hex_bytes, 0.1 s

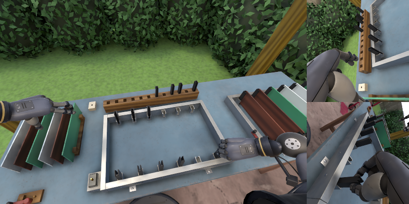R 283 560 203, -17 90 40, -97 -8 -22, 2, tips 15 36 124, 16 59 125, 7 45 62, -10 43 56, -22 42 51. L -357 417 273, -4 96 29, -82 14 -55, 96, tips 15 12 123, 24 -106 124, 6 -102 126, -10 -41 66, -22 -39 60. Base. Camera 659, 0 76 65, 100 0 0

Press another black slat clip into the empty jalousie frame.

800800800800800800FE6800800800800800800800800800800800800800800800800800800800800800000800800800800800800800800800800800800800800800800800800
